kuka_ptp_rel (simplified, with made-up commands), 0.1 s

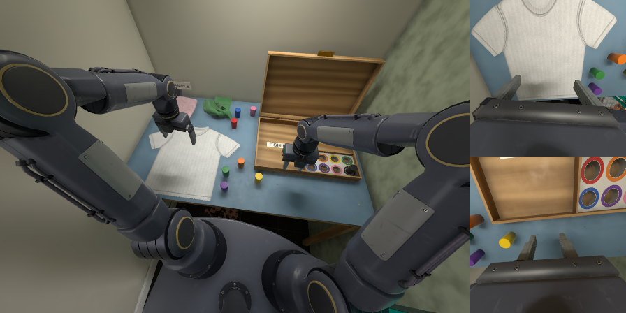R joints -24 35 -7 107 -22 47 26, 427 -95 105, 0 -1 -100, 15 -99 1, 47. L joints 14 11 -2 107 -22 58 -5, 389 353 174, 0 0 -100, 0 -100 0, 110. Torso joints 465. Base. Head 17 57. Camera 39 21 706, 52 16 -84, 29 -96 0

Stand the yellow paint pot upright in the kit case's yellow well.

R: PTP_REL {A1 -2.39, A2 0.89, A3 0.42, A4 -0.02, A5 0.33, A6 -0.03, A7 2.64}
R: GRIP(49.7)
